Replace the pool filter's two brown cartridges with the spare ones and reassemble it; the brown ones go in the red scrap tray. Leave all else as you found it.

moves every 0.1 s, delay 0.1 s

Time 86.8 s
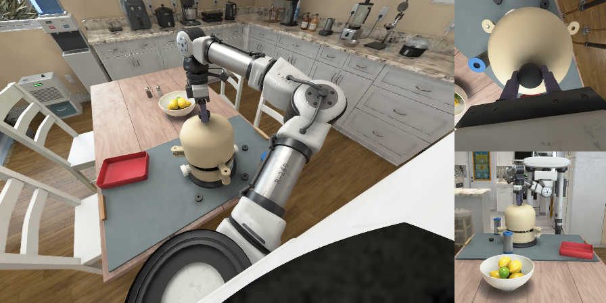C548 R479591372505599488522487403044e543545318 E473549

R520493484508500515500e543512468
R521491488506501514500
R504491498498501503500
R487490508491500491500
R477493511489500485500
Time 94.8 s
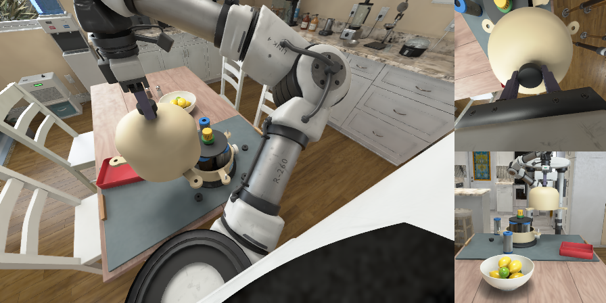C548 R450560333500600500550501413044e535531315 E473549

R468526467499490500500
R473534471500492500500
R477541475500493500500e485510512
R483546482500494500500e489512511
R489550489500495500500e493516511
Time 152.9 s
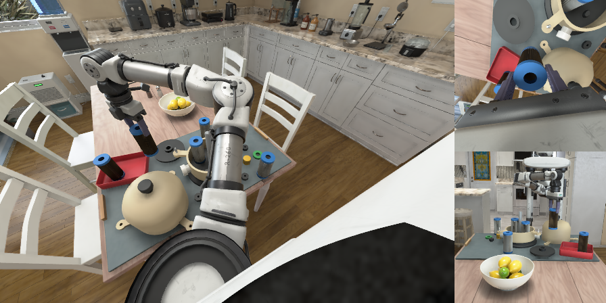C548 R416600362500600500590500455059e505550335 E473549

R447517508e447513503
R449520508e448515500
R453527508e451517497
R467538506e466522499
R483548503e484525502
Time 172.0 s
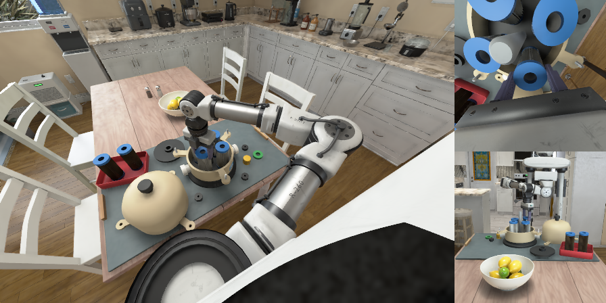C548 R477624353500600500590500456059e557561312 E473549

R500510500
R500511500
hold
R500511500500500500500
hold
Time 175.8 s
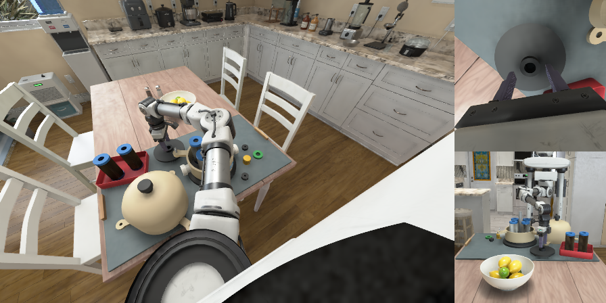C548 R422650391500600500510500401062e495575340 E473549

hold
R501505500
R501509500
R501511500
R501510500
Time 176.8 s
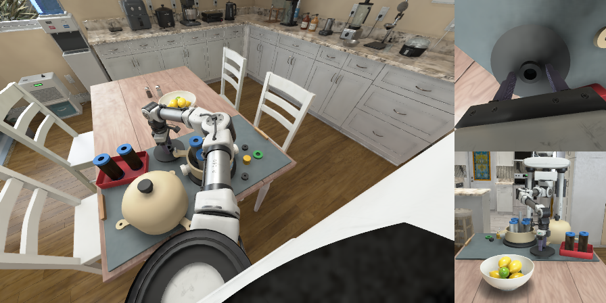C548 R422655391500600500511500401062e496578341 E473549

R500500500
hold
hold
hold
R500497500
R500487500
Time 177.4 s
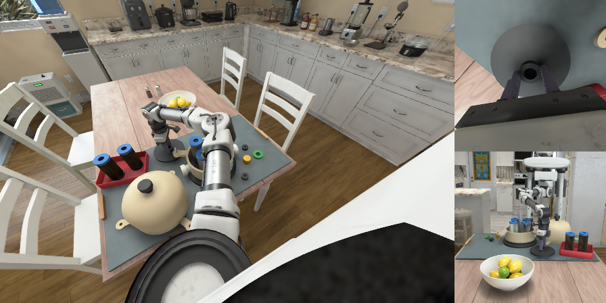C548 R422655391500600500511500401041e495578341 E473549

R500474500500500500490e503485499
R500459500e503476498
R500449499e502473498
R501446499e504473496
R503446499e503473496
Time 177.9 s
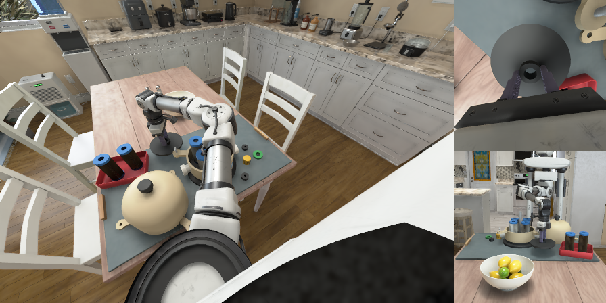C548 R422639391500600500511500401041e497569340 E473549

R507447497e506473495
R513448495e512473493
R521452492e519474492
R526456489e526476490
R533462487e533478488
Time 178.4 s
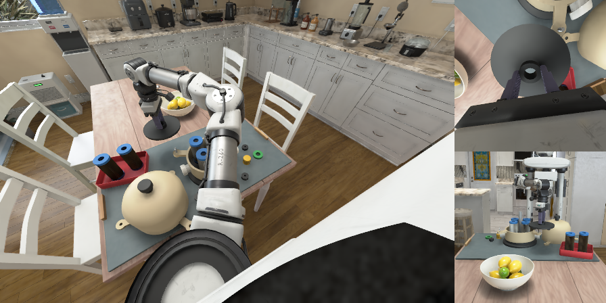C548 R428610389500600500511500401041e502554337 E473549

R539468485e538481486
R544474483e542484483
R546479482e543486480
R547483481e544496481
R548485481e544505482
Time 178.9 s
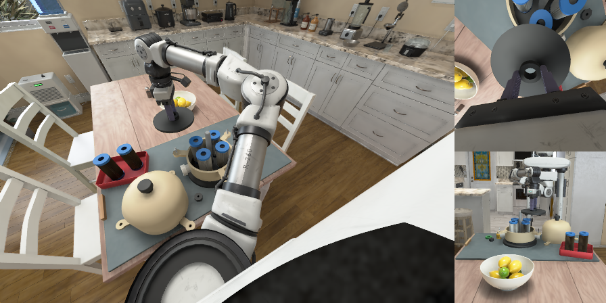C548 R449594380500600501511501401041e523544328 E473549

R549485482e542504479
R548487482e539499475
R545498483e537501475
R540511485e533507478
R525522491e523512487
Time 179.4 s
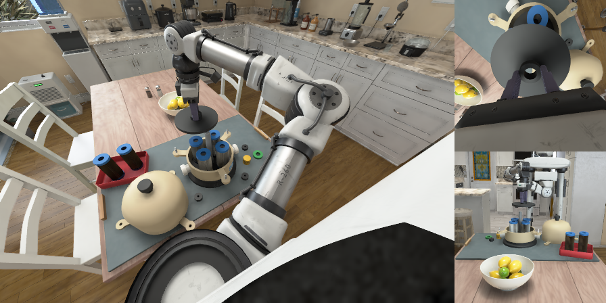C548 R475588371500600501511501401041e546545316 E473549

R509526497e511513496
R501518500e504508500
hold
hold
hold
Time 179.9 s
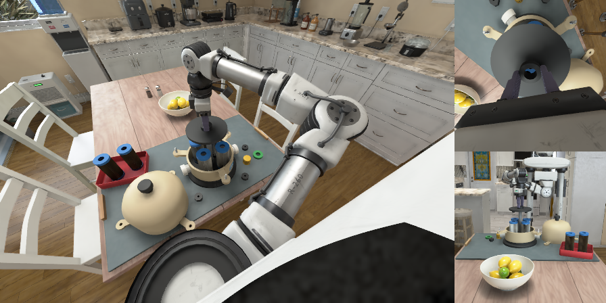C548 R481597368500600500511500401041e552550313 E473549

R500508500
R500516500
R500520501
R500521500e502508501
R500523500e502508501
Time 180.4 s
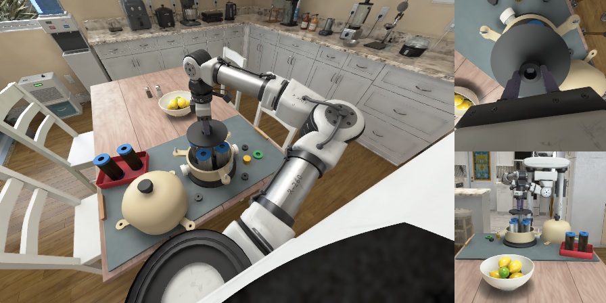C548 R481602368500600500511500401041e553553314 E473549

R500526500e503510501
R500525500
R500523500
R500520500
R500518500
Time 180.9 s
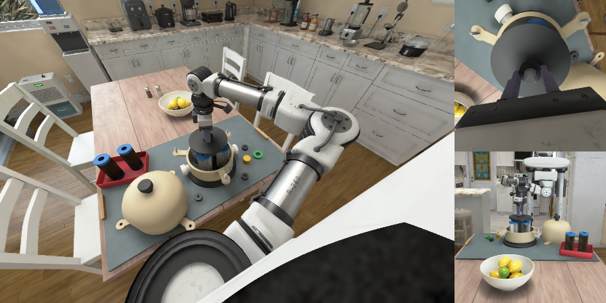C548 R481613368500600500511500401041e554557314 E473549

R500516500
R500513500
R500515501
R500517501
hold
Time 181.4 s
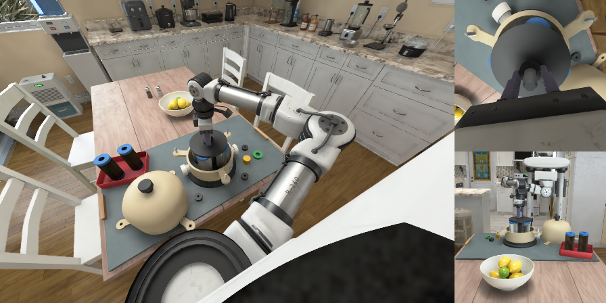C548 R481616369500600500511500401041e554560316 E473549

hold
R500519501
R500520501
R500521501
R500522501
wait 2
R500511500e501500499
R500502500499500500521e500497499
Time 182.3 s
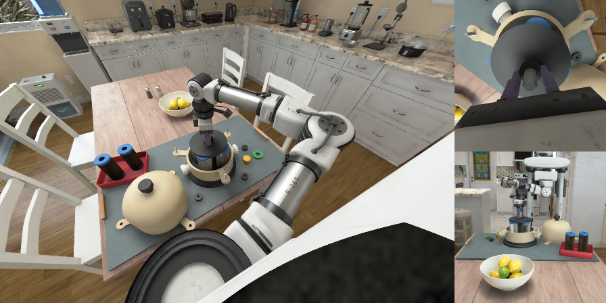C548 R481616369500600501511501401041e554560316 E473549

R500500500e501499499
Re500499500
hold
hold
R500499500
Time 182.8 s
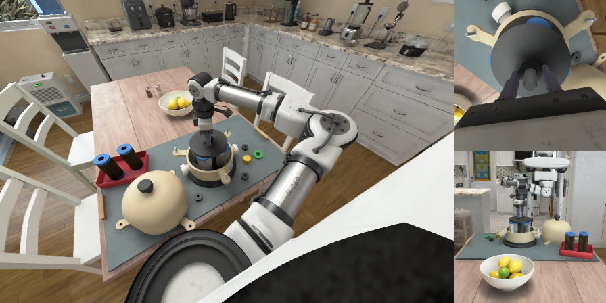C548 R481616368500600500511501401054e555559314 E473549

hold
R500500500
hold
hold
hold
R500488500
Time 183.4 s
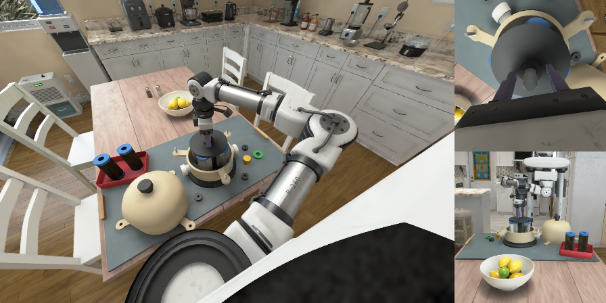C548 R481616368500600500511500401062e554559314 E473549

R502475500
R509466502
R517466505500500500507e503484491
R530488509e510495488
R540513511e517510486
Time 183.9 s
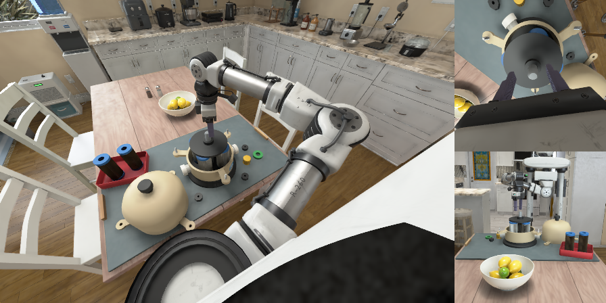C548 R487602370500600500511500401062e555553312 E473549

R545526512e519518486
R544528512e517516486
R543528512e514515488
R543528512500500499500e513515488
R544528512
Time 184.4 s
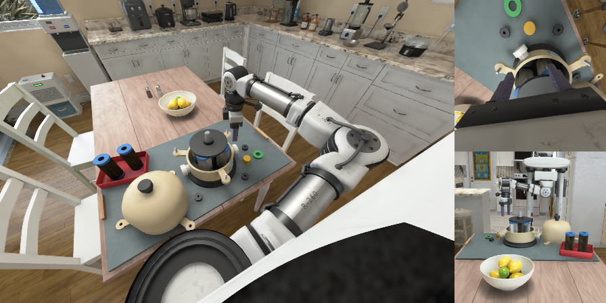C548 R510616376499600500511500401069e564560305 E473549

R544528512
R543527512
R542528512e506513494
R539533511
R534537509
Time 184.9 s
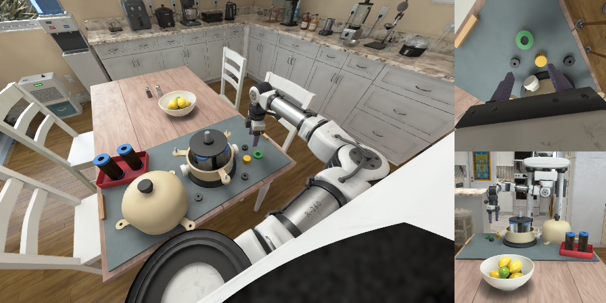C548 R533631383500600500511500401069e569570300 E473549

R524544506
R514547504e500522501
R506541502
R502531501
R500517500
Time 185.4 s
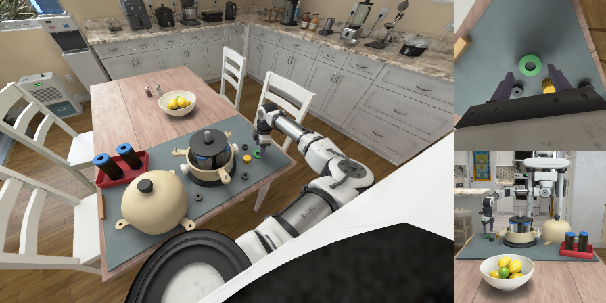C548 R543653385500600500511500401069e570581300 E473549

hold
hold
hold
R499509500
R499517500500500500476
R499514500
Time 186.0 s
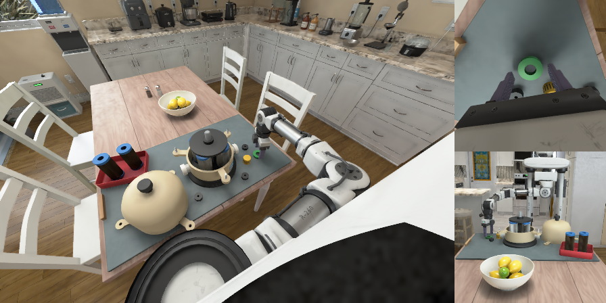C548 R542657386500600500511500401069e569584300 E473549

hold
R500500500
hold
hold
R500498500
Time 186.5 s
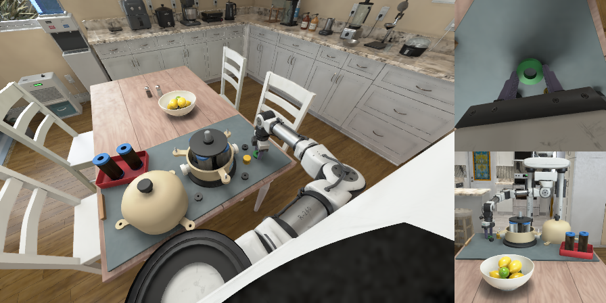C548 R542660385500600500511500401049e569586300 E473549

R500486500500500500494
R498473500e501484500
R494460498e502475499
R490452496
R483451495
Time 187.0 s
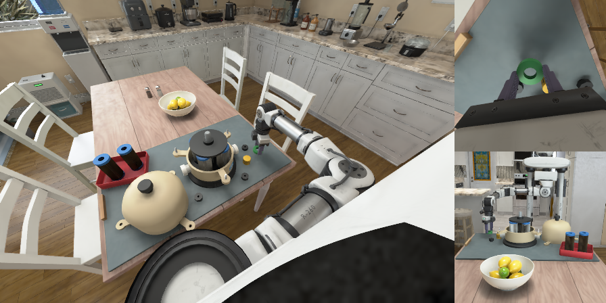C548 R541648385500600500511500401049e570580300 E473549

R476453494e498476501
R469458492e496476503
R465462490e494477505
R461465489e493481506
R459467489e491482508
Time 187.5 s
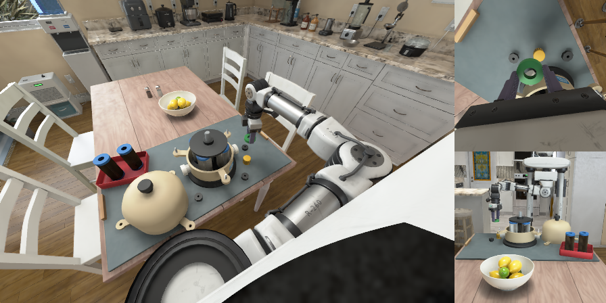C548 R525624381500600500511500401049e568567300 E473549

R459468489e490483509
R459468489e488482510
R459467489e486481511
R459467488e485481511
R459468489e483481512
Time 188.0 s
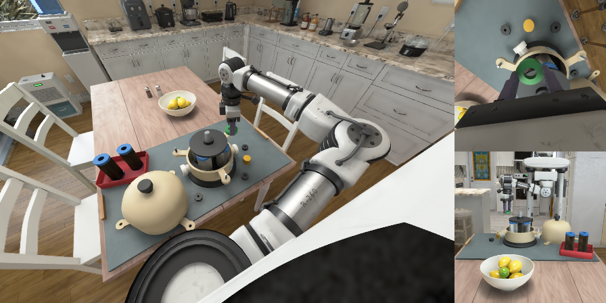C548 R503606374500600500511500401049e562557305 E473549

R459470489e482482512
R459480489e482486513
R462493489e484492513
R476510494e492502509
R491522498e500510504
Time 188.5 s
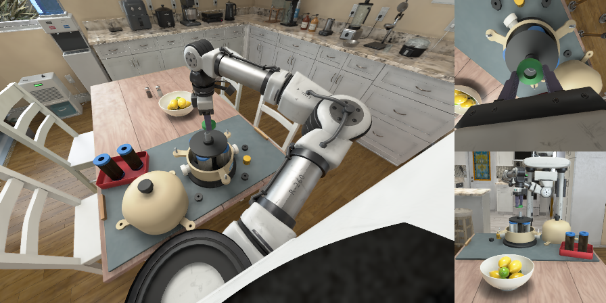C548 R482596368501600500511500401049e553549312 E473549

R499518500e503509501
hold
hold
hold
R500508500
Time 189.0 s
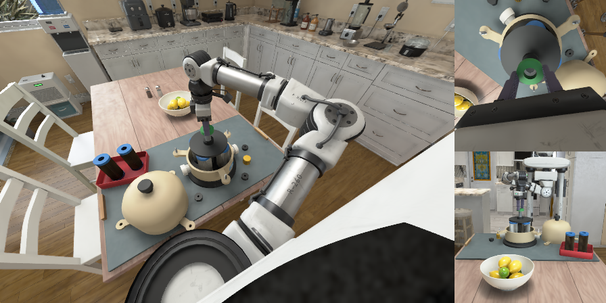C548 R481602368500600500511500401049e553552314 E473549

R499516500
R499520500
R500520500
R501517500e502506500
R500513500e502505500
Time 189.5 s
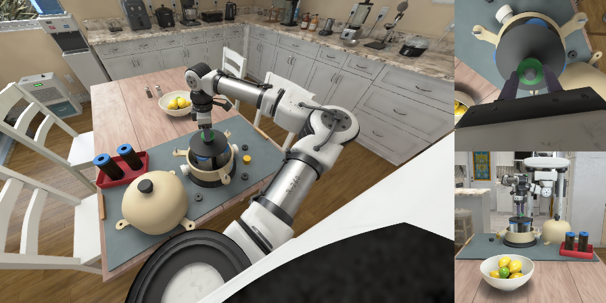C548 R481611368500600500511500401049e554556314 E473549

R500507500e501502500
hold
hold
R500500500
hold
hold
hold
R500500500500500500521
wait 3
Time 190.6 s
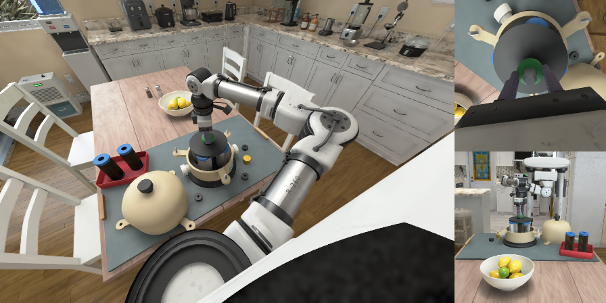C548 R481613368500600500511500401049e554557314 E473549

hold
hold
hold
hold
R500488500
R503477501500500500488
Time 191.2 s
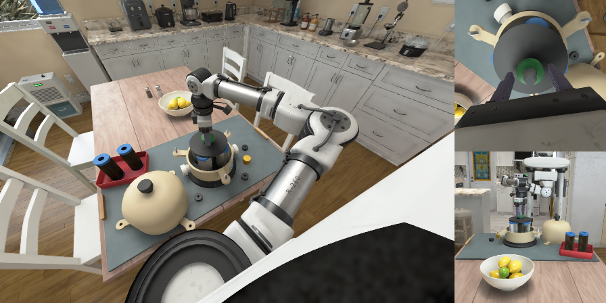C548 R481613368500600500511500401070e554557314 E473549

R515475502500499500500
R529483503500498500500e513494485
R539501505500497500500e519502481
R544519506500497500500e521514482
R545528506500497500500e521519482
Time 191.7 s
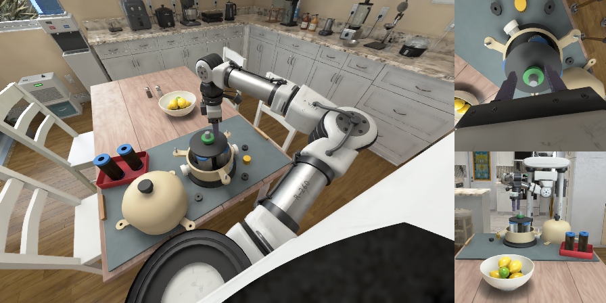C548 R492605370500600500514500401058e558554309 E473549

R545529506500497500500e520518481
R545530505500497500500e517518483
R543532505500497500500e515518484
R537537505500497500500e512520487
R530542504500498499500e509523491
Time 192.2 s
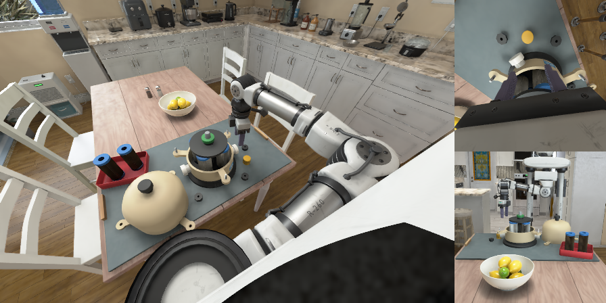C548 R516621373499600500519500402058e569565299 E473549

R521547503500498499500e506525495
R513549502e503524498
R506543501e501521500
R501532500e501516501
R500518500
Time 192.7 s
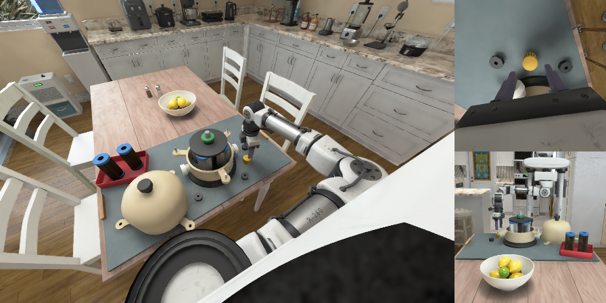C548 R526645374500600499522499402058e572577297 E473549

R500509500
hold
hold
hold
R501508500
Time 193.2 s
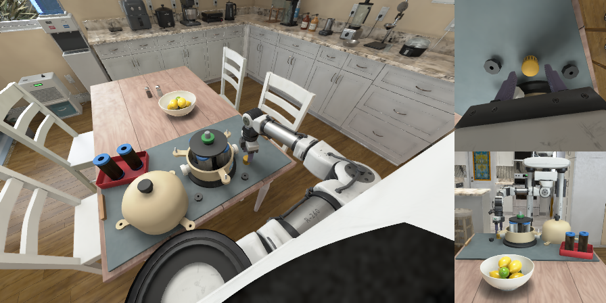C548 R526650374500600500522500402058e572580297 E473549

R502518500
R502522500
R502519501
R500512500
hold
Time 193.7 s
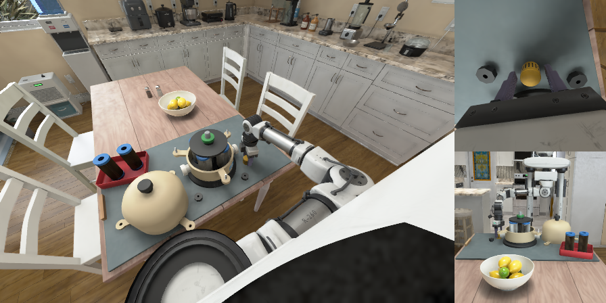C548 R527659374500600500522500402058e571585297 E473549

hold
R501499500500500500476
hold
R500500500
hold
hold
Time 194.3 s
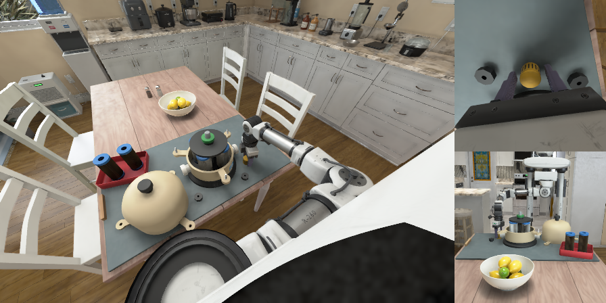C548 R527659374500600500522500402058e571585297 E473549

hold
R500500500500500500493
hold
R500498500
R500487500e501491499
R500474500e502484498
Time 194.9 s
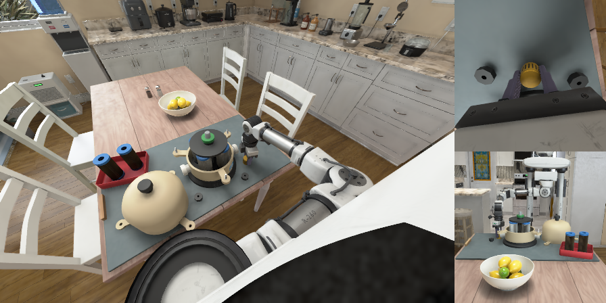C548 R527659374500600500522500402037e571585297 E473549

R498460500e502478499
R495450499
R491446499e499473500
R487447498e496472503
R480449498e494473505
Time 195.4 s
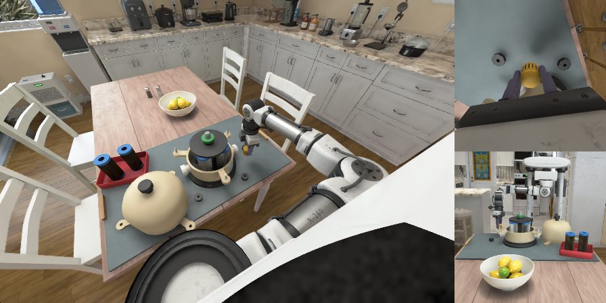C548 R525638374500600500522500402037e572574297 E473549

R475451497e492475507
R471455496e489476510
R466458496e487476511
R462462495
R459464495
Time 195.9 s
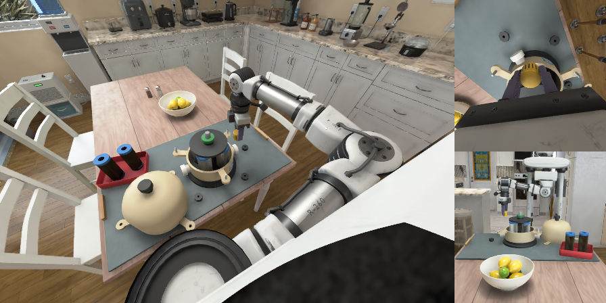C548 R511611372500600500522500402037e566559301 E473549

R458466495e480480516
R457469495e478479516
R456479494e478485517
R459491495e480492517
R474509497500500501500e490502511
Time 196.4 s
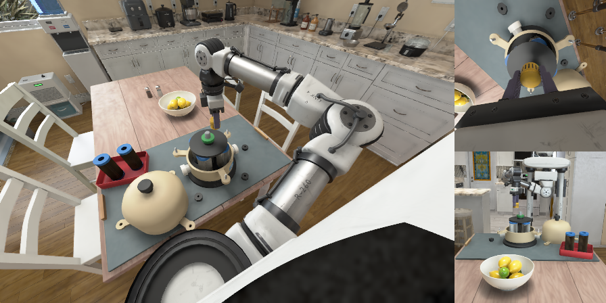C548 R488595369501600500522500402037e555549310 E473549

R490522499e500510505
R499518500
R501507500
hold
R500500500
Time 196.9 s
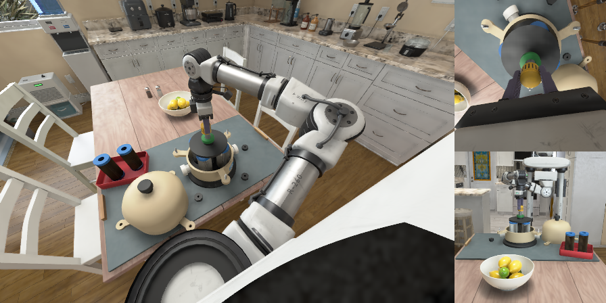C548 R481601368500600500522500402037e553552313 E473549

R500501500
R500507501
R500514501
R500517500
R499517500
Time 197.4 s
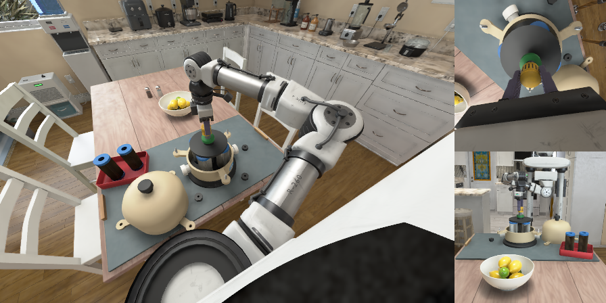C548 R481603368500600500522500402037e553553314 E473549

R499515500e501504500
R499512500
R499508500
hold
hold
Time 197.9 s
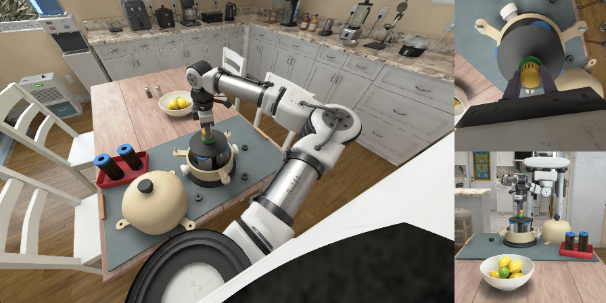C548 R481608369500600500522500402037e553555314 E473549

R500504501
R500500501500500500520
R500499501
hold
hold
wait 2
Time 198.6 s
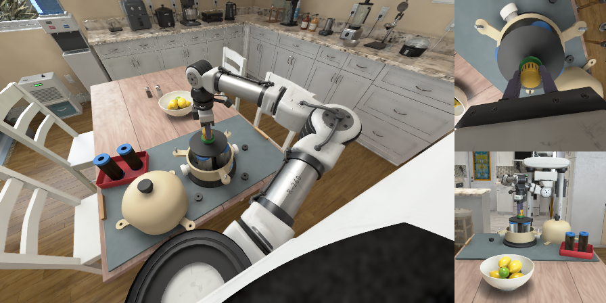C548 R482608368500600499522499402037e554555314 E473549

hold
hold
hold
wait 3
R500487500
R499473498
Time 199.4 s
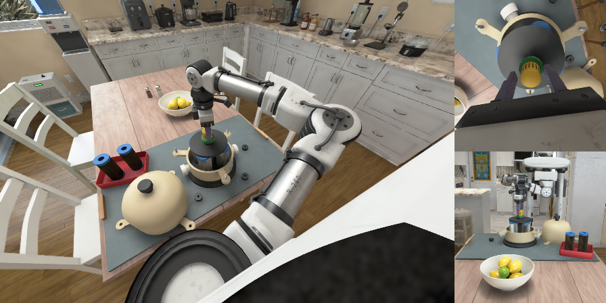C548 R481608368500600500522500402057e554555314 E473549

R492465490500497500500e495481497
R483465481500494500508e492479498
R473478471500492500500e491485501
R466493463500490500500e491493504
R463501460500489500500e489496507
